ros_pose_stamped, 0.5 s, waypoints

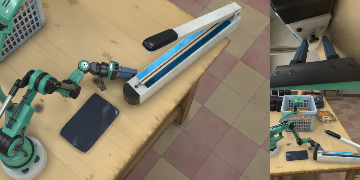R 389 273 34, 96 -14 -23, -22 5 -97, 32. Camera 348 -358 1244, 3 42 -91, 100 -9 -1
pose: {position: {x: 0.3892, y: 0.2731, z: 0.0344}, orientation: {x: -0.508, y: 0.596, z: -0.465, w: 0.412}}
gripper: {position: 0.0320}

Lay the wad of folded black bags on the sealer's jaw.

pose: {position: {x: 0.3580, y: 0.2741, z: 0.0532}, orientation: {x: -0.573, y: 0.619, z: -0.440, w: 0.308}}
gripper: {position: 0.0713}
